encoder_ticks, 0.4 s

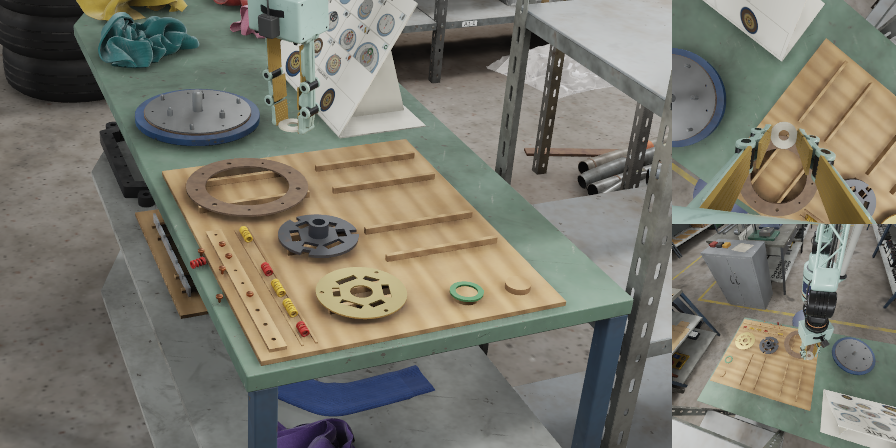R joints -43 41 100 2 35 -28, 624 564 118, 4 6 -100, 94 -35 1, 49. Torso joints 164. Base. Camera 1235 -1117 919, -26 83 -50, 95 32 4
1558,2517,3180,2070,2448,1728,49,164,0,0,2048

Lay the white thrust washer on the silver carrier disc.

1477,2497,3221,2076,2431,1804,39,164,0,0,2048
